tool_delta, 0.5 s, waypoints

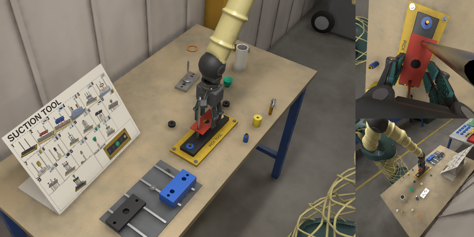R 114 963 1007, 0 100 1, -80 0 61, 55. Base. Camera 1058, 0 69 72, 100 -1 0

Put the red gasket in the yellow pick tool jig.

R500500547500501500490 B500500500
